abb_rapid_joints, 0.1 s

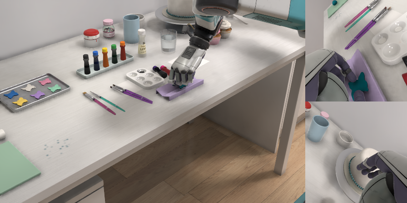R joints 102 13 -72 89 55 -97 68, 622 55 946, 0 0 -100, 100 0 0, 93, tips 15 -10 122, 21 103 119, 4 105 123, -13 105 119, -28 101 98. L joints -38 122 26 125 73 -89 153, 431 389 760, 0 -1 -100, 5 -100 1, 3, tips 18 -30 105, 19 -63 105, 7 -33 73, -8 -29 66, -17 -31 59. Torso joints 228. Camera -329 1218 1400, 62 -58 -53, -68 -73 -1
T_ROB_R: MoveAbsJ [102.0,12.9,-71.6,89.3,54.7,-97.1,68.3], vmax, fine, tool0;
T_ROB_R: g_MoveTo 93.1;
T_ROB_R: Set_thumb [14.8,-9.7,122.0];
T_ROB_R: Set_index [21.3,103.4,119.1];
T_ROB_R: Set_middle [3.9,105.1,122.9];
T_ROB_R: Set_ring [-12.6,105.4,119.5];
T_ROB_R: Set_little [-28.4,101.5,98.4];
T_ROB_L: MoveAbsJ [-38.4,121.9,26.4,124.5,73.5,-88.5,152.7], vmax, fine, tool0;
T_ROB_L: g_MoveTo 2.9;
T_ROB_L: Set_thumb [18.0,-30.1,104.9];
T_ROB_L: Set_index [18.8,-63.3,104.5];
T_ROB_L: Set_middle [6.5,-32.7,72.7];
T_ROB_L: Set_ring [-8.2,-29.3,66.5];
T_ROB_L: Set_little [-17.4,-30.8,58.8];
Set_torso [227.9];

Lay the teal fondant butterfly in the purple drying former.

T_ROB_R: MoveAbsJ [102.0,12.9,-71.6,89.4,54.7,-97.2,68.4], vmax, fine, tool0;
T_ROB_L: MoveAbsJ [-37.2,121.4,26.3,124.9,73.9,-89.1,152.1], vmax, fine, tool0;
T_ROB_L: g_MoveTo 5.1;
T_ROB_L: Set_thumb [18.0,-28.1,104.9];
T_ROB_L: Set_index [18.8,-65.3,105.5];
T_ROB_L: Set_middle [6.5,-32.7,72.5];
T_ROB_L: Set_ring [-9.3,-29.4,66.5];
T_ROB_L: Set_little [-17.4,-30.9,60.0];
